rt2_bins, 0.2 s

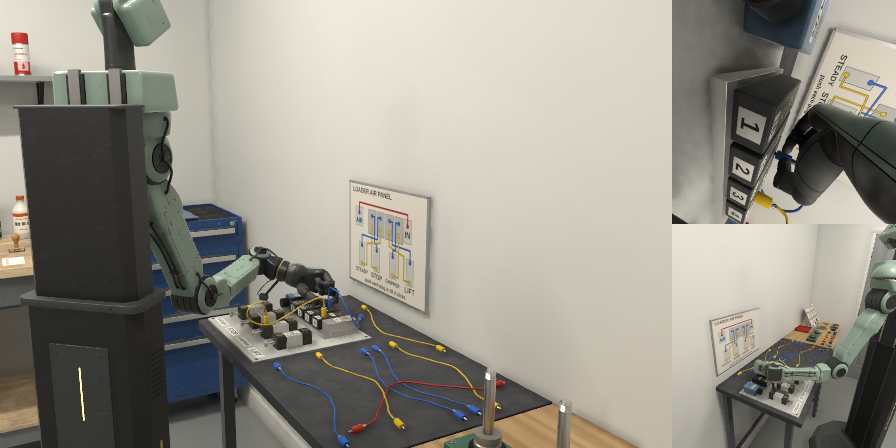R 572 -298 60, -57 -73 -36, 80 -60 -5, 0, tips 21 43 129, 24 70 130, 8 54 76, -14 52 67. Base. Camera -1187 -768 651, 95 24 -19, 25 -97 0

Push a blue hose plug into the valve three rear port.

0 128 128 127 128 128 128 255 127 128 128 128 128 128 128 128 128 128 128 128 128 128 128
